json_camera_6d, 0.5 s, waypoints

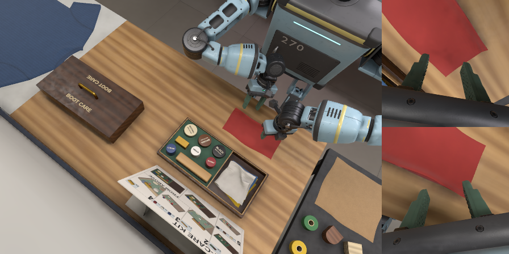R 263 -90 1035, -25 68 69, -96 -9 -25, 52. L 323 36 971, -3 36 93, 100 -4 5, 50. Base. Camera 969, 6 -42 -91
{"right": {"position": [0.263, -0.090, 1.035], "rotation": [0.107, 0.730, -0.675, -0.964, -0.091, -0.252], "gripper": 0.052}, "left": {"position": [0.323, 0.036, 0.971], "rotation": [-0.059, -0.932, 0.357, 0.998, -0.044, 0.048], "gripper": 0.050}, "base": [0.000, 0.000, 0.000]}

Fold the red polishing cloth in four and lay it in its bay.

{"right": {"position": [0.296, -0.057, 1.035], "rotation": [-0.333, 0.575, -0.747, -0.901, -0.429, 0.072], "gripper": 0.055}, "left": {"position": [0.275, 0.047, 0.981], "rotation": [0.407, -0.878, 0.253, 0.913, 0.382, -0.143], "gripper": 0.054}, "base": [0.000, 0.000, 0.000]}
